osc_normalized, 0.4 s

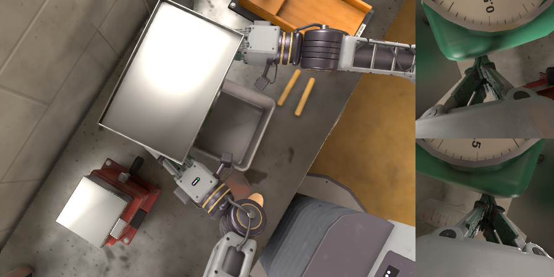R 666 -279 1054, 91 39 -16, 16 3 99, 0. L 644 -53 1049, 96 -21 -16, -17 -2 -99, 0. Camera 535 -65 1732, 4 -7 -100, -86 -51 0

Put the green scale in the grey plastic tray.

[-0.341, -0.042, -0.014, 0.008, -0.004, 0.025, 1.00, -0.352, -0.049, -0.009, -0.007, -0.006, 0.018, 1.00]
